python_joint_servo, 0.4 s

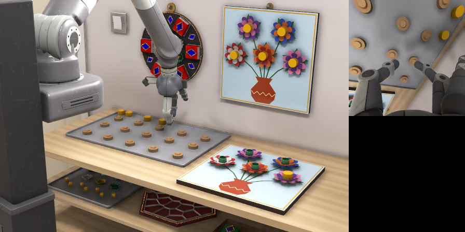R joints -23 54 -13 96 27 27 -52, 660 150 898, 16 8 -98, 84 51 18, 39, tips 0 -32 176, 30 125 157, 0 30 178, -30 125 157. Torso joints 902. Base. Camera -680 -1134 1527, 69 65 -32, 69 -72 1
arm.servo_j([-0.405, 0.948, -0.235, 1.673, 0.466, 0.476, -0.903])
arm.gripper.move(0.039)
arm.move_thumb(0.000, -0.032, 0.176)
arm.move_index(0.030, 0.125, 0.157)
arm.move_middle(0.000, 0.030, 0.178)
arm.move_ring(-0.030, 0.125, 0.157)
torso.move(0.902)
base.move(0.000, 0.000, 0.000)

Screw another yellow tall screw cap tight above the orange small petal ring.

arm.servo_j([-0.400, 1.047, -0.103, 1.420, 0.107, 0.547, -1.396])
arm.move_index(0.030, 0.126, 0.156)
